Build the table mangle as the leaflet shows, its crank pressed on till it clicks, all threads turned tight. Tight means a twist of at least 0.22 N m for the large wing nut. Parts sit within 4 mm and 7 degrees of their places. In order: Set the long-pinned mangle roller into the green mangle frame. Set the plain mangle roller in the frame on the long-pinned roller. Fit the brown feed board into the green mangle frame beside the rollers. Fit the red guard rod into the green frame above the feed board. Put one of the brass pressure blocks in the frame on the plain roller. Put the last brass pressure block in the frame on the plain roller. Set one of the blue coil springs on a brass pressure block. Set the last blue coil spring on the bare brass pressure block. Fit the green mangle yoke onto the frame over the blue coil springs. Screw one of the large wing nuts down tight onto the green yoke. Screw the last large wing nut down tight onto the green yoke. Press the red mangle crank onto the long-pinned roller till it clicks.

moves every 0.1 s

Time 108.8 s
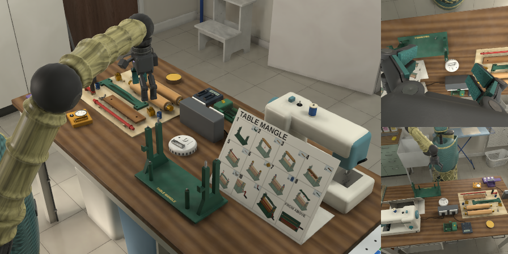C534 R457708608499600500468499595112e418639495

hold
Re508504497
Re520511493
Re528517491
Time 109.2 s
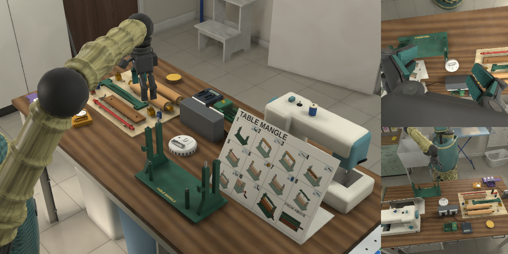C534 R457708608500600500468499595112e423641493

R500500500e529519491
Re529520493
Re529521494
Re528522496
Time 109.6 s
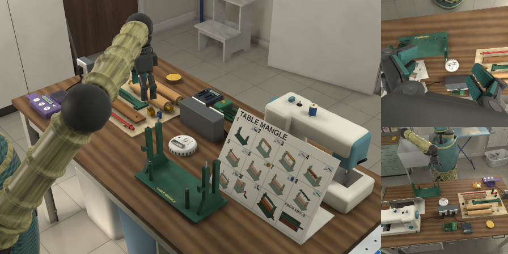C534 R457708608500600500468500595112e435649490

Re527523497
Re526524498
R499500501e526525500
Re525526501
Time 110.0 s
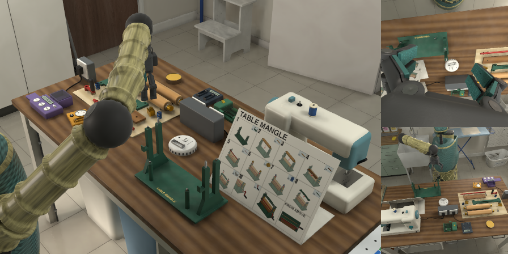C534 R457708608500600500468499595112e447660489

Re518519501
hold
hold
hold
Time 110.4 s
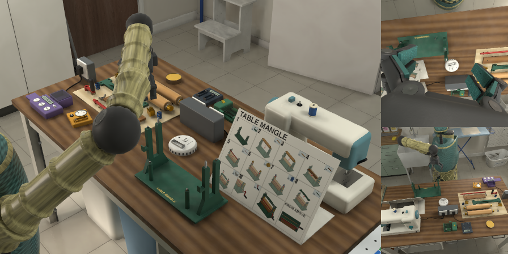C534 R457708608500600500468499595112e451665489

hold
hold
B500500497
B500500490
B500500481
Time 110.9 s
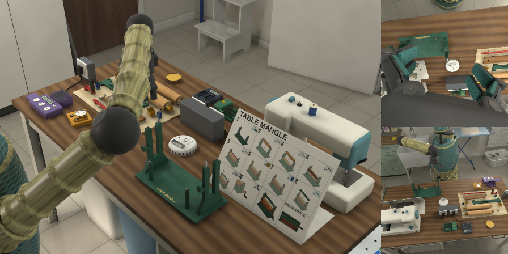C534 R458708607499600500469500595112e451665487

B500500474
R500500499 B500500467
R500500499 B500500459
B500500452
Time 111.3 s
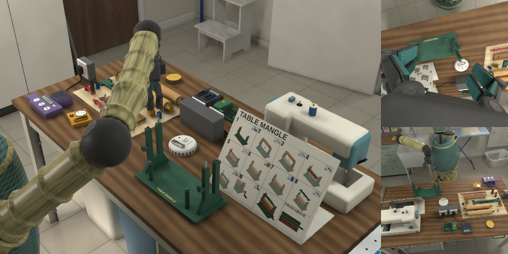C534 R465708592499600500479500598112e446665474

B500500446
B500500441
R500500500 B500500436
R500500499 B500500431
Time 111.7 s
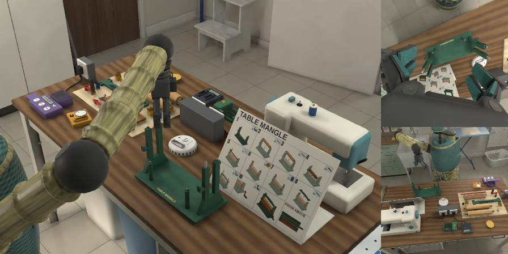C534 R474708568499600500494499600112e435665452

B500500427
B500500424
B500500421
B500500419
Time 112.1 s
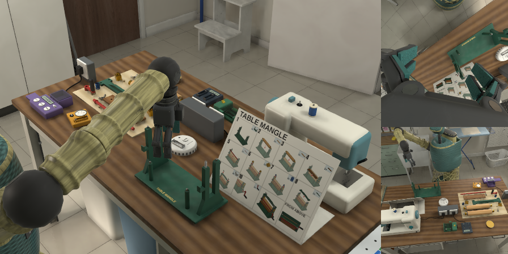C534 R479708527500600501520499598112e414665427

B500500419
B500500419
B500500419
B500500421
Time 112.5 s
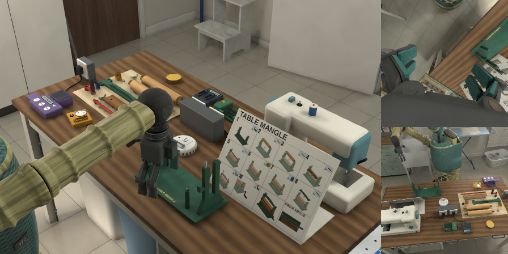C534 R475708492500600501541499591112e386665407

B500500423
B500500425
B500500429
B500500434
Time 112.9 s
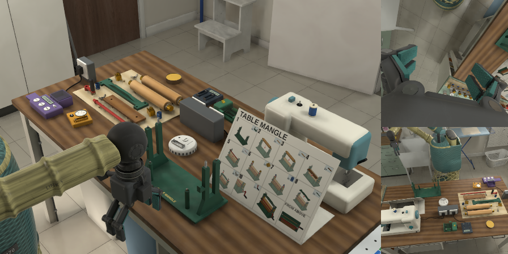C534 R462708456500600501562499579112e356665395

B500500439
B500500444
B500500449
B500500456
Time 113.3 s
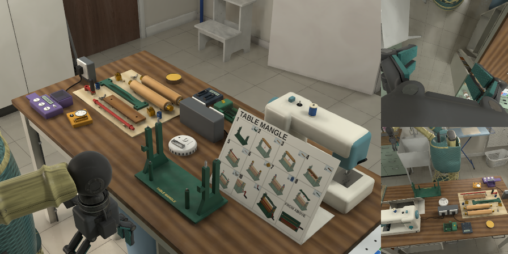C534 R445708429500600501576499565112e332665390

R501499501 B500500463
B500500471
R501500501 B500500478
B500500486
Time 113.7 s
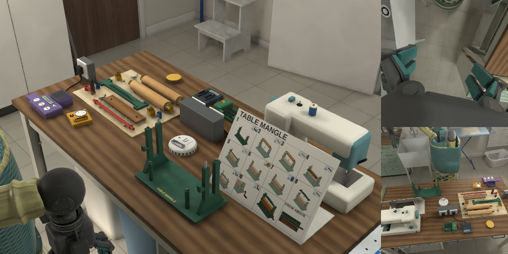C534 R435708417500600501582499557112e319665390

R501500501 B500500494
B497500499
B489500500
B480500501
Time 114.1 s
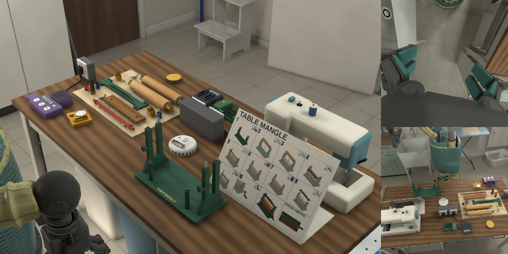C534 R433708418500600501583499556112e317665392

B472500501
B465500500
R500500501 B457500500
B450500500
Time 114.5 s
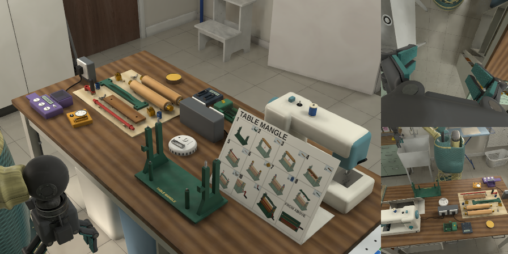C534 R424708430500600501583499556112e308665405

B444500501
B440500501
B436500500
B433500500
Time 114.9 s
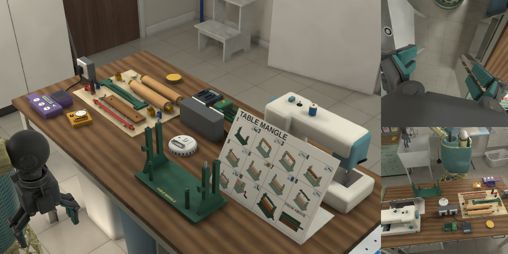C534 R410708452500600501583499556112e293665426

B432500500
B432500500
B432500500
B434500500
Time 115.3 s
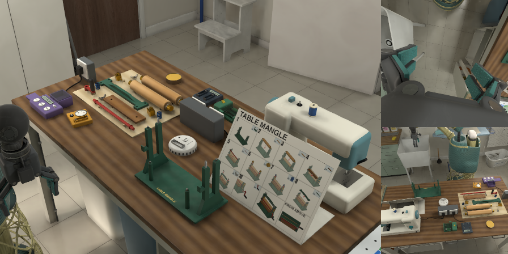C534 R394708474500600501583499556112e276665451

B438500500
B442500501
B447500501
B453500500
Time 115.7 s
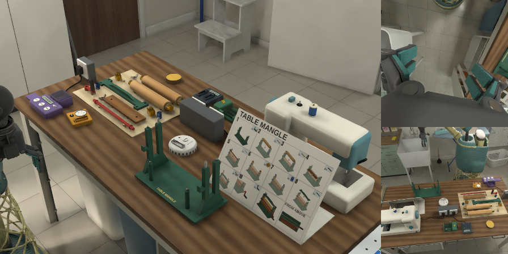C534 R379708497500600501582499557112e261665473

B461500500
B468500500
B476500500
B485500500
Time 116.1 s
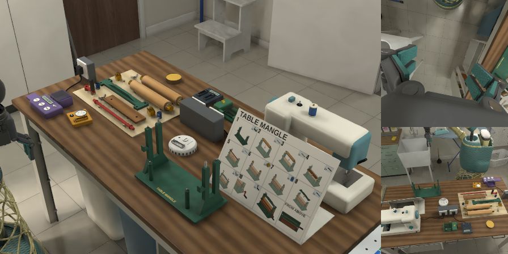C534 R370708511500600501582499557112e253665485

hold
B499500503
B500500510
B500500518
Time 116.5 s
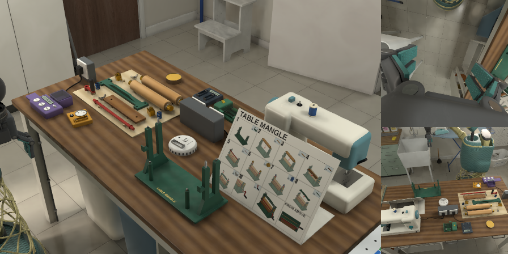C534 R370708514500600501582499558112e254665486

B500500525
R501501501 B501500533
R501500501 B501500540
B500500546
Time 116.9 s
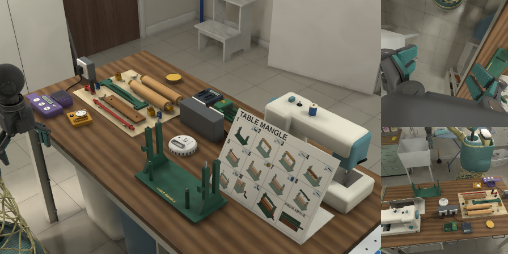C534 R378708524500600501577499564112e268664487

B500500552
R500500501 B500500558
B500500563
B500500568
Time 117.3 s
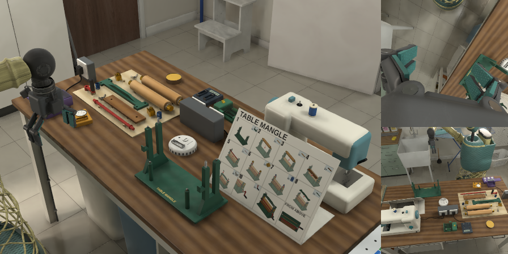C534 R395708550500600501563499578112e291664491

R500500502 B500500572
B500500575
R500500501500499500500 B500500578
B500500580
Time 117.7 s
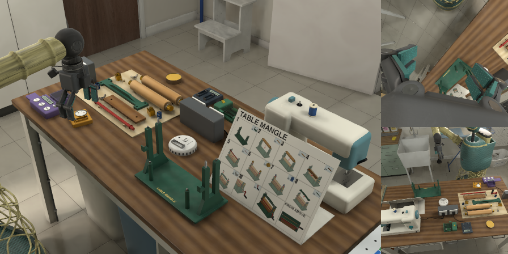C534 R408708585500600501543499590112e321664504

B500500581
B500500581
B500500581
B500500580
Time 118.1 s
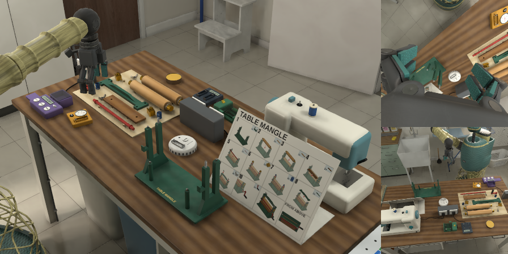C534 R413708625499600501519499598112e349665525

B500500579
B500500577
B500500574
R500499500 B500500570
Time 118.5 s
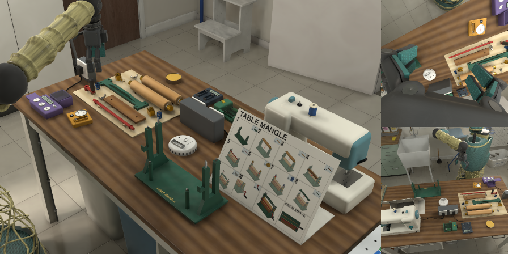C534 R408708663499600500495500600112e369664550

B500500565
B500500561
B500500556
B500500549
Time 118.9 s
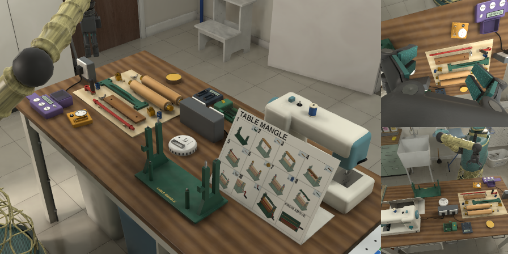C534 R398708691499600500476500597112e381664573

R500500499 B500500543
B500500537
B500500529
B500500522
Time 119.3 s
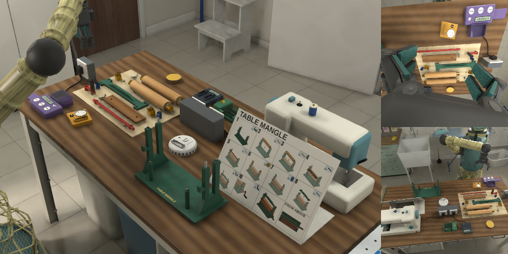C534 R390708706499600500466500594112e386664588

R500500499 B500500514
R501500498500501500500 B500500507
hold
hold
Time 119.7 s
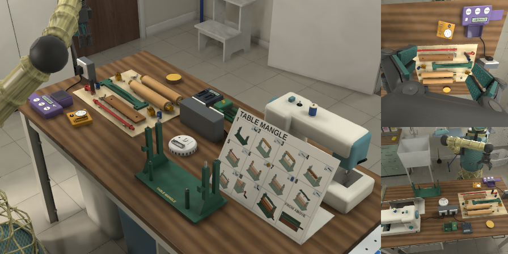C534 R387708711499600500463500593112e387664592

R499500501
hold
hold
R504504503500502500460
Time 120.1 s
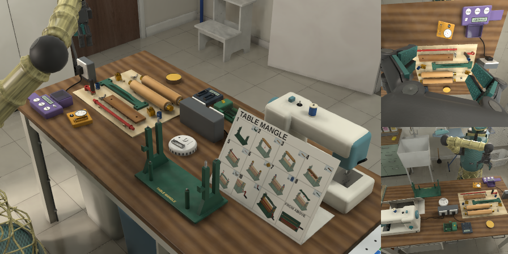C534 R387708711499600500463500593112e387664592

R509509507500505500460
R516517514500509500460
R523523519500513500460e505509518
R531530524500516500481e507514524
